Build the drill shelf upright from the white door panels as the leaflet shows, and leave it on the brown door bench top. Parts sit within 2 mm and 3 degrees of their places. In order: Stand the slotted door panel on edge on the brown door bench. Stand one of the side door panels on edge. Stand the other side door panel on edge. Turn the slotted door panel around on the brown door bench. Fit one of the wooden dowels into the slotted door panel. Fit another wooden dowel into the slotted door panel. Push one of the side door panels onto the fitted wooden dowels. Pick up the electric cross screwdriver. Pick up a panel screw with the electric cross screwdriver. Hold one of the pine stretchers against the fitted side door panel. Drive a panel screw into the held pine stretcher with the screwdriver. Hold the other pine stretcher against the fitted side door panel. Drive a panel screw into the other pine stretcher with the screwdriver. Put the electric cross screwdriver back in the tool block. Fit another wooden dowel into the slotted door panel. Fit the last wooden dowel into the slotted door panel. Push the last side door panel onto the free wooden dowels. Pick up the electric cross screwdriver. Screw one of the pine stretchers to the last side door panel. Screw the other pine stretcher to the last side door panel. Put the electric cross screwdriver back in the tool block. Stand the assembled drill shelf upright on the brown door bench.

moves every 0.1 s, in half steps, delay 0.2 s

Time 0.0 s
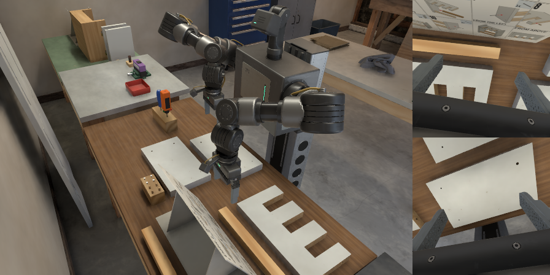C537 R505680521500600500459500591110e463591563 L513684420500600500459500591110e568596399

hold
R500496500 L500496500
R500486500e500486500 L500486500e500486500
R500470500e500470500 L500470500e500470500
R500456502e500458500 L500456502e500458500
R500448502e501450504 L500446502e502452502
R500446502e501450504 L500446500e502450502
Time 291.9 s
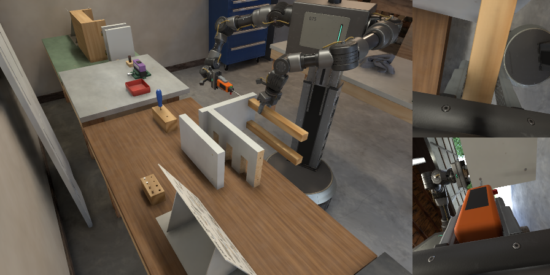C537 R527696637551501414498600499042e528634720 L570698569484595527586500552038e633609525

R509490492485474529500 L496502501500498500534
R508490490480470536500
R509490492479468539500
R509490492479468539500e466470460
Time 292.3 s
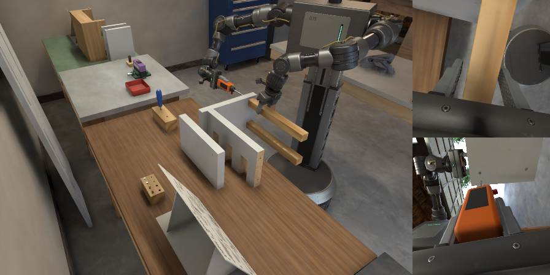C537 R529695636561503421484598491042e524632716 L569698569484595527585500552062e633609526

R507488493481468538500e469474457
R509488494481468538500e471478455 L504494497
R509488494479466539500e470476447 L505482495
R509490492479464541500e471478444 L506466491
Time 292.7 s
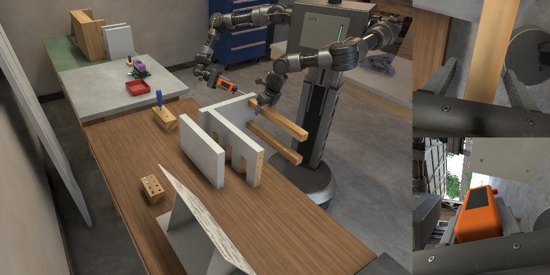C537 R530694635573509432465590474042e518626708 L569699569483595527585500552072e633610526

R506490491478464543500 L511442484
R508490490476462545500 L518422476e524440475
R508490490476462545500 L531412468500502502500e538428466
R506490491478462545500 L545412457498506502500e553432457
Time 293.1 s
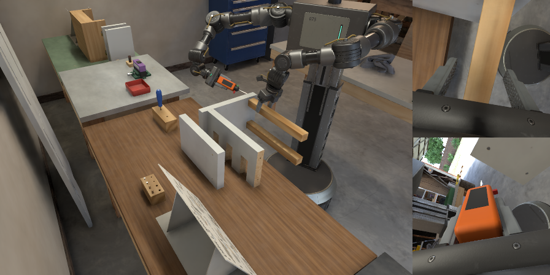C537 R531692633583525450449570450042e512622699 L570692567483595526585500553072e634605523

R504492491478462543500 L565426445497508505500e572446448
R504492489476462543500 L581444436497510505500
R502492487476462545500 L600458424495512507500
R501490486476464545500 L609466418496516509500
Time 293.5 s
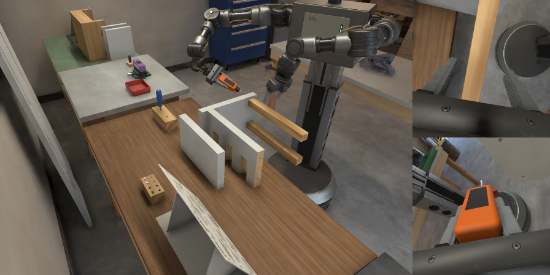C537 R532690632583543465446547430042e509616694 L576677560482595526586502551072e645592515

R501490486476464545500 L615470417496516509500e634474442
R500490488476464543500 L613472420496516509500e636474454
R498490488476464543500 L613472418493516507500
R497490486478464543500 L611472418493516507500
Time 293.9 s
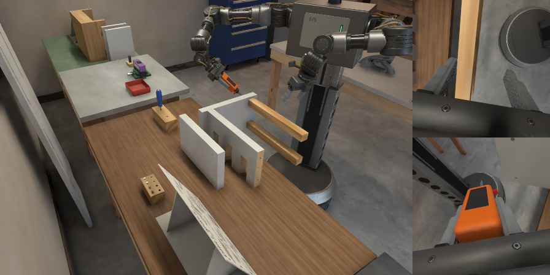C537 R532689629572566478459515410042e509612694 L598668543479595525590510541072e668587502

R497490484478464543500 L613470418493516507500
R497488484478464543500 L611472420494514509500
R497488484476462543500 L613472418494514509500e642492506
R499486484477462539500 L609472422496514509500e627492517
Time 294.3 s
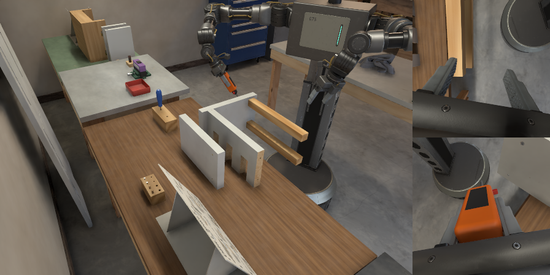C537 R531688626554582483483491402042e509609695 L620662526475594523594517531072e697583496

R499486486480458532500 L598472428495514507500
R499484486484452525500 L582478440495512505500
R501484484487446519500 L560484454496510503500
R503484483490442514500 L539490470498506502500
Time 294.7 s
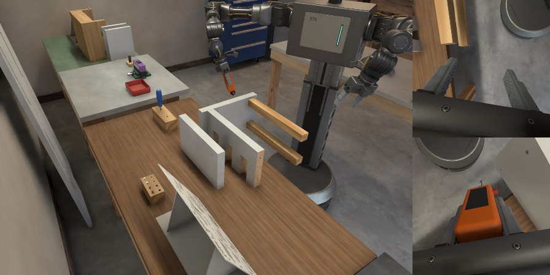C537 R531685623534592481515475404042e509607695 L642656510471593522595525521072e724582498

R505484483494440509500 L517496484
R505484485494440509500e489486451 Le504502501
R503484485494438509500e491474451 L502500500
R503484485494440511500e489462453
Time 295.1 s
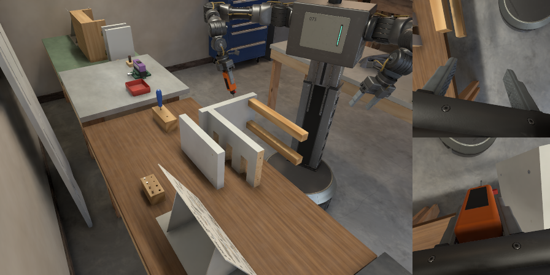C537 R531683620530594487553472420042e507606688 L651654503469593522595528516072e733583500

R503482485494440511500e495454450
R505482485494440511500e498452447
R503482485494440509500e501452451
R503482485494440509500e500464457
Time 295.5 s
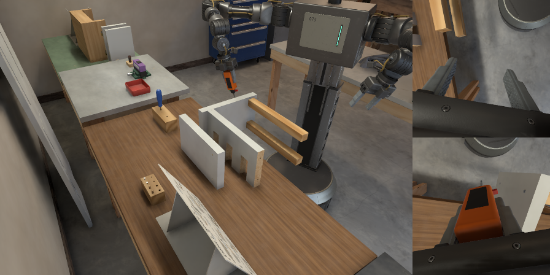C537 R532680617527596495584475451042e505600678 L651654503470593522595527516072e733583500

R501482484494440511500e500464459
R501482484494440511500e502468459
R503482483494440511500e506460458
R503482483494440509500e507460464
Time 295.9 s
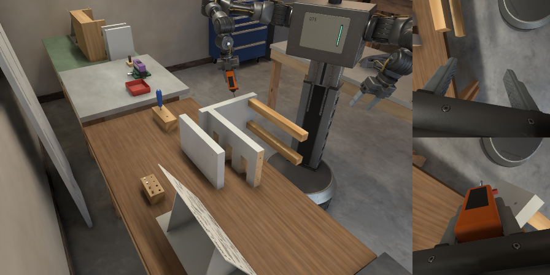C537 R532677614520598501598480491042e505592669 L651654503470593522595527516072e733583500

R503482483494440509500e509466464
R503482481494438509500e507472470
R501482482494440511500
R501482482494442511500
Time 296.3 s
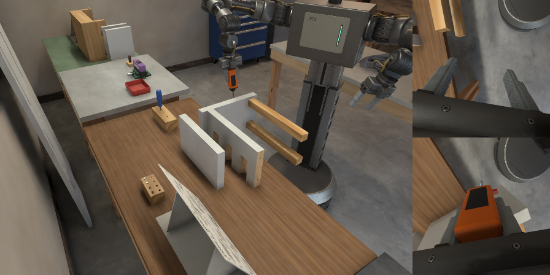C537 R533673610511599504594488533042e506584662 L651654503470593522595527516072e733583500

R503484483494446509500
R503486485495452507500
R502488489497464507500
R501492494499478504500
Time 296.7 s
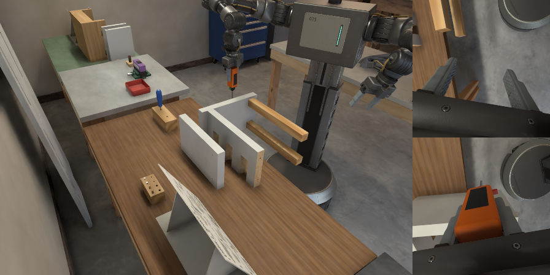C537 R533671606503600503573496568042e507581656 L651654503470593522595527516072e733583500

R500496498498490502500
R500496500
hold
hold
